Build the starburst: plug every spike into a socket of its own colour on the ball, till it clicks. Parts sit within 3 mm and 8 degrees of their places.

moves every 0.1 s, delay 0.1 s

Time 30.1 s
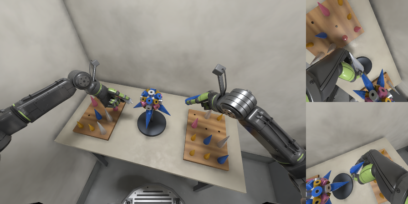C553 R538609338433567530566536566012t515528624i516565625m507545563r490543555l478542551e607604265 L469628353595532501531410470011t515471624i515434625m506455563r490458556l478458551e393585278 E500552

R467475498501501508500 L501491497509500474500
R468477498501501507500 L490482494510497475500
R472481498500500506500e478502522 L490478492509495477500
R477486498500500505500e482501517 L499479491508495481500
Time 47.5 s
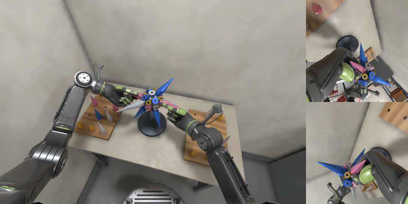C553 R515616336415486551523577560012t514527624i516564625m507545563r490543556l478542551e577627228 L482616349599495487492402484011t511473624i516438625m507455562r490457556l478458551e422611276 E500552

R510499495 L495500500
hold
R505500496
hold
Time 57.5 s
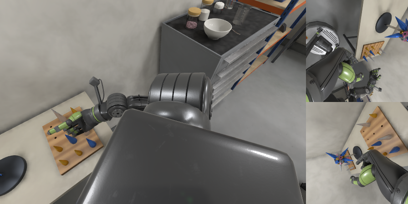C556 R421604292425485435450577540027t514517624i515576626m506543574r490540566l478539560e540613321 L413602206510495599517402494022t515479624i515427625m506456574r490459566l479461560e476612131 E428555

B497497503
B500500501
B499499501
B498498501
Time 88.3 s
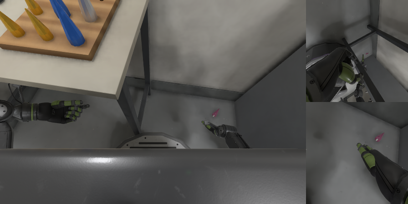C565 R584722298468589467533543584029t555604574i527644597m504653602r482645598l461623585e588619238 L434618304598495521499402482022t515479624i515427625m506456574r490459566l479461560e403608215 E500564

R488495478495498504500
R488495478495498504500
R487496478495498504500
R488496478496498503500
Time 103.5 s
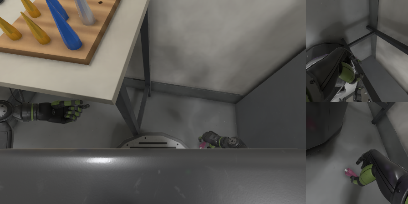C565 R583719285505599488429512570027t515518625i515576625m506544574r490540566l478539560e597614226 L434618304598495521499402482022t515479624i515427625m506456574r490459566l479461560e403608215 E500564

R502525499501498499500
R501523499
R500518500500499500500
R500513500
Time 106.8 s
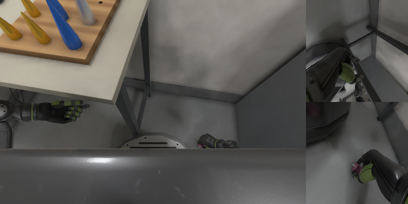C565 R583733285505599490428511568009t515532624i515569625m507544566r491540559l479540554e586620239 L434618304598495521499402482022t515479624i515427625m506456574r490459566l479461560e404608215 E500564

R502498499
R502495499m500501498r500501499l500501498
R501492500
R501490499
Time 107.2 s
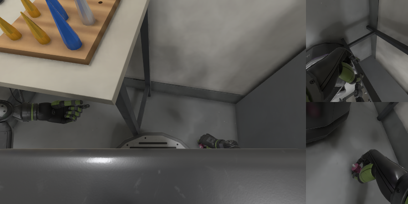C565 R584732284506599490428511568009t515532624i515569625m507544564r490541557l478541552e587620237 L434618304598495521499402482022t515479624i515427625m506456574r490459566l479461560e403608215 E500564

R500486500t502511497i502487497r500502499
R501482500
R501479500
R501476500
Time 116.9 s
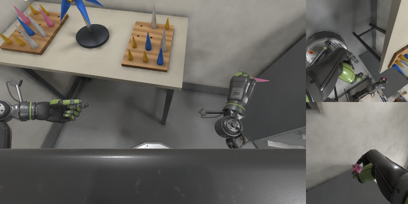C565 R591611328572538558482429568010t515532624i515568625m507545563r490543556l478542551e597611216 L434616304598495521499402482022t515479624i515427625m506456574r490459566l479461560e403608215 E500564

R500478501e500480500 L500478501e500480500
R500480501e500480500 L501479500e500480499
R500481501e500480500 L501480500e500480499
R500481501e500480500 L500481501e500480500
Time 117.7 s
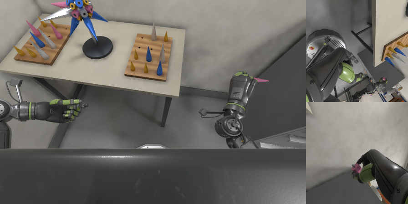C565 R591611328572538558482429568010t515532624i515568625m507545563r490543556l478542551e597612216 L434616304598495521499402482022t515479624i515427625m506456574r490459566l479461560e403609215 E500564

R500480501e500480500 L500480501e500480500
R501480501e500480500 L500480501e501480500
R501482501e500480500 L500482501e501480500
R500485501e499480500 L500484501e502481499
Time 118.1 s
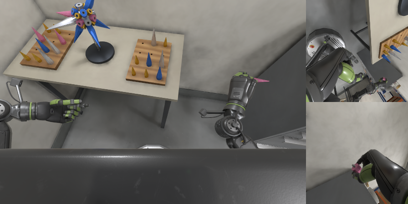C565 R591611328572538558482429568010t515532624i515568625m507545563r490543556l478542551e597611216 L434617304598495521499402482022t515479624i515427625m506456574r490459566l479461560e403608215 E500564

R500488501e499484500 L501488500e502484499
R500491501e500490500 L501491500e501490499
R500495501e500495500 L500494501e500495500
R501497500 L500496501
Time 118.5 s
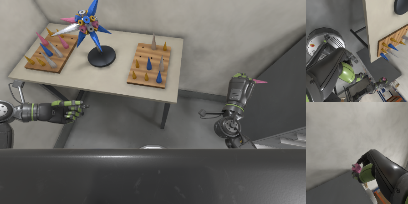C565 R591613328572538558482429568010t515532624i515568625m507545563r490543556l478542551e597611216 L434618303598495521499402483022t515479624i515427625m506456574r490459566l479461560e404609214 E500564

hold
hold
R500499501
Rt503512497
R500499501
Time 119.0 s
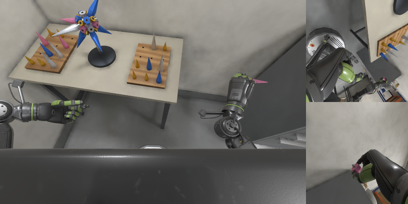C565 R591613328572538558482429568010t515532624i515568625m507545563r490543556l478542551e597611216 L434618304598495521499402482022t515479624i515427625m506456574r490459566l479461560e404608215 E500564

R501494501e500494500 L500494501e500494500
R501486501e500486500 L500485501e500486500
R500479501e501480500 L500479501e500480500
R500477501e501479500 L501477501e499478500
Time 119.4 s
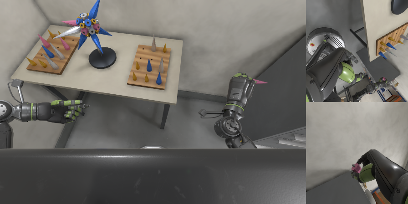C565 R591612328572538558482429568010t517532624i515568625m507545563r490543556l478542551e597611216 L434618304598495521499402482022t515479624i515427625m506456574r490459566l479461560e403608215 E500564

R500479500e500479500 L501478500e500479500
R501485500e500482499 L500484500e501483499
R501493500t500512496e500491500 Le501491500
hold
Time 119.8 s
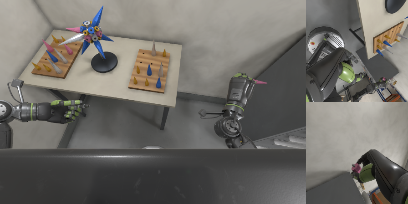C565 R591613328572538558482429568010t517532624i515568625m507545563r490543556l478542551e597611215 L434618303598495521499402482022t515479624i515427625m506456574r490459566l479461560e403609215 E500564

L501499500
hold
hold
R500499501
B504504501
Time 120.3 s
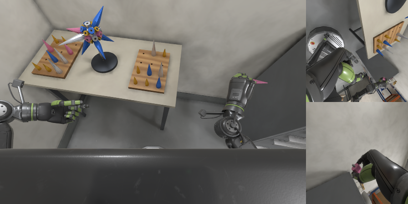C565 R591613328572538558482429568010t516532624i515568625m507545563r490543556l478542551e597611215 L434618303598495521499402482022t515479624i515427625m506456574r490459566l479461560e404608215 E500564

B510512502
B517522504
B523530505
B528537506
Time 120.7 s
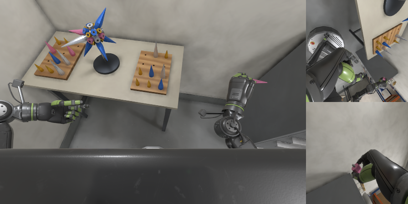C564 R590613329572538558483429568010t516532624i515568625m507545563r490543556l478542551e595611217 L433617304598496521500402482022t515479624i515427625m506456574r490459566l479461560e402608216 E500564

B533543507
B537548509
B538550509
B539551509
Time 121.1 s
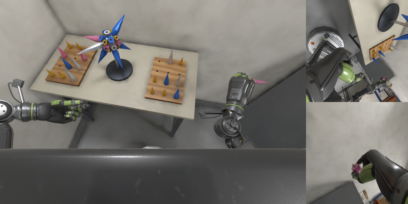C565 R591613328572538558482429568010t516532624i515568625m507545563r490543556l478542551e597611216 L434618304598495521499402482022t515479624i515427625m506456574r490459566l479461560e403608215 E500564

B539551509
B538549509
B535546508
B531541507
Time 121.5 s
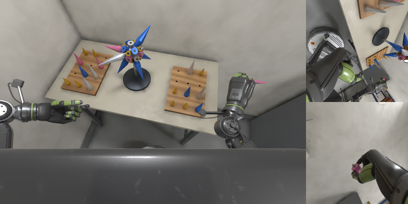C565 R591612328572538558482429569010t516532624i515568625m507545563r490543556l478542551e598611215 L434618303598495521499402483022t515479624i515427625m506456574r490459566l479461560e404608214 E500564

B526535506
B521528505
B515519503
B508510502
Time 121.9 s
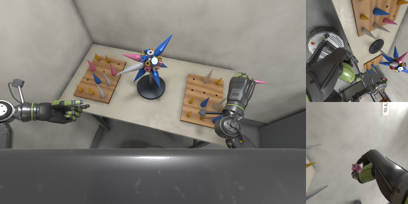C565 R592612328572538558482429569010t516532624i515568625m507545563r490543556l478542551e598611215 L435618303598495521499402483022t515479624i515427625m506456574r490459566l479461560e405608214 E500564

hold
hold
hold
hold
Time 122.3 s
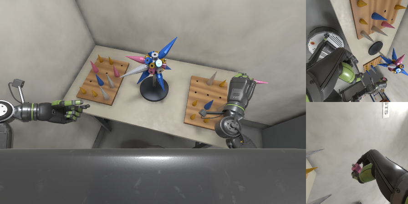C565 R591613328572538558482429568010t516532624i515568625m507545563r490543556l478542551e597611216 L434618303598495521499402482022t515479624i515427625m506456574r490459566l479461560e403608215 E500564

hold
hold
hold
hold
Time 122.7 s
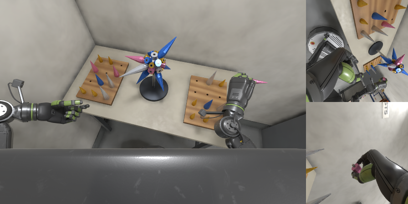C565 R591612328572538558482429568010t516532624i515568625m507545563r490543556l478542551e597611215 L434618303598495521499402483022t515479624i515427625m506456574r490459566l479461560e404608214 E500564

E500499
E500486
E500466
E500451
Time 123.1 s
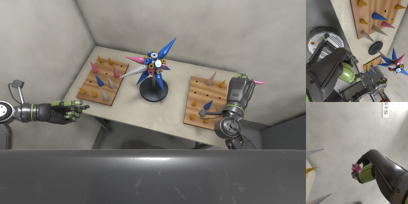C564 R591613328572538558482429568010t516532624i515568625m507545563r490543556l478542551e597611215 L434618303598495521499402482022t515479624i515427625m506456574r490459566l479461560e403608214 E500563

E500455
hold
hold
hold
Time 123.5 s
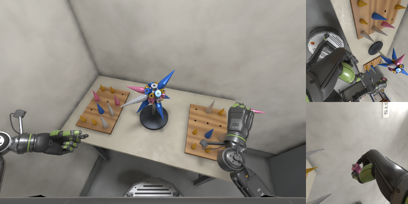C553 R591616325572538558482429568010t516532624i515568625m507545563r490543556l478542551e597615212 L434622300598495521499402482022t515479624i515427625m506456574r490459566l479461560e404612211 E500552

hold
hold
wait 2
R490499502501499503500 L504499508500501500500t500498500i500503500
R479499504503497507500 L510498518500502500500t501494500i501507499m500500498r500500498l500500498
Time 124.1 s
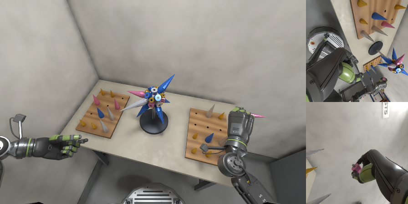C553 R591616325572538558482429568010t516532624i515568625m507545563r490543556l478542551e597615212 L434622300598495521499402482022t515479624i515427625m506456574r490459566l479461560e404612211 E500552

R465499507505495510500 L516497529500504500500t500498500i500503500m500500501r500501500l500500499
R454499510505494513500 L520496538500505500500t500501500i500498500m500500501l500501500
R447499512505495513500e468518515 L524495545500506501500r500500501l500500501
R445498512505495512500 L526495549500506501500
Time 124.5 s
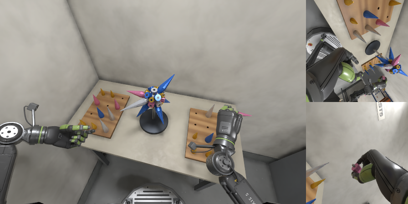C553 R576616327562545565489423563010t516532624i515568625m507545563r490543556l478542551e588620215 L440621311599495515498402482017t515476624i515431625m506457574r490460566l479461559e401614224 E500552

R444498513505495511500 L527495550500506500500
R443498513504495510500e468513524 L528495549500506500500e515500560
R443498513504496509500e483509538 L528494549500506501500e520496560
R446499512503496508500e492505548 L528494548500506501500
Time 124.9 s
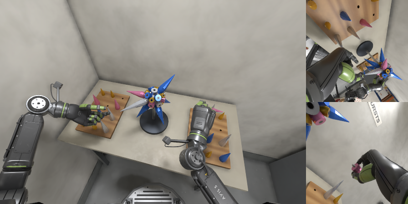C553 R547616333548550572499418557010t516532624i515568625m507545563r490543556l478542551e572628228 L453619335600495504496402483020t515478624i515428625m506456574r490460566l479461560e407614257 E500552

R452499511503496506500e492502546 L526494544500505501500
R459499509502497505500e484502532 L522495537500505501500
R471499506501498504500e480501517 L516495525
R481498503 L510496515500501500500
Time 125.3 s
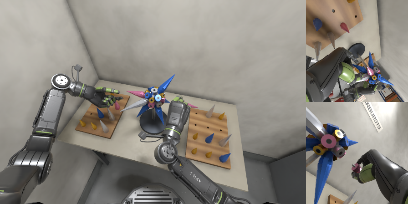C553 R528616337541551576504416554010t516532624i515568625m507545563r490543556l478542551e567629241 L462617352600496496495401484020t515478624i515428625m506456574r490460566l479461560e413609273 E500552

R491498500 L505498506500501500500
hold
hold
hold
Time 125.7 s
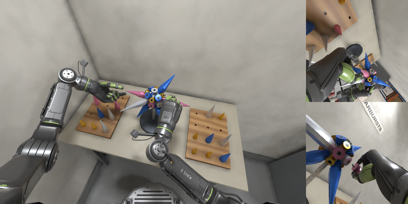C553 R523616338539551576505416554010t516532624i515568625m507545563r490543556l478542551e563629243 L464616356600496494495401484020t515478624i515428625m506456574r490460566l479461560e416607278 E500552

hold
hold
R502498499 L501498499
R502498498
R502499498
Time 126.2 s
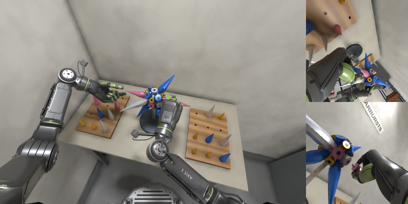C553 R523616338539551576505416554010t516532624i515568625m507545563r490543556l478542551e563629242 L464616356600496495495401484020t515478624i515428625m506456574r490460566l479461560e416607278 E500552

hold
Rt500512497
R500499500
R500500502
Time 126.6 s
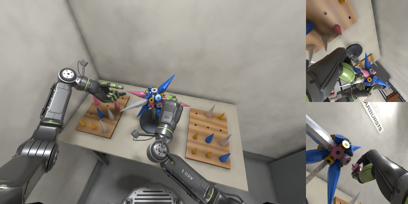C553 R523616338539551576505416554010t515532624i515568625m507545563r490543556l478542551e563629242 L464616356600496495495401484020t515478624i515428625m506456574r490460566l479461560e416607278 E500552

R499501504
R497501503
R495500501
R495499500
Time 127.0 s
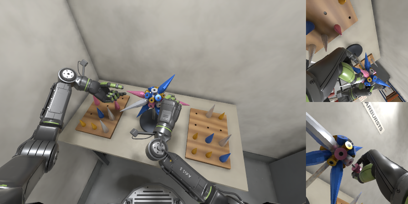C553 R522617339539551576505416554010t515532624i515568625m507545563r490543556l478542551e561629244 L464616356600496495495401484020t515478624i515428625m506456574r490460566l479461560e416607278 E500552

R497499500
hold
hold
hold
R500499499501501501500
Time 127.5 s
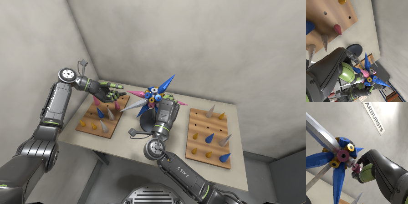C553 R521617340539551576505416554010t515532624i515568625m507545563r490543556l478542551e560629244 L464616356600496495495401484020t515478624i515428625m506456574r490460566l479461560e416607278 E500552

R499498499
R498498500500501501500
R498499500
R498499500
